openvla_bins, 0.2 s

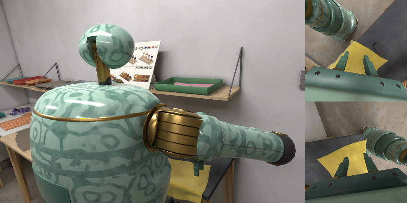R 196 290 852, 2 98 21, -55 19 -82, 45. L 35 276 951, 0 97 22, 13 -22 97, 44. Base. Camera 613, -9 -95 -28

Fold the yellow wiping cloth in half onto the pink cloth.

130 128 135 133 130 125 105 131 128 135 133 155 131 103 128 128 128
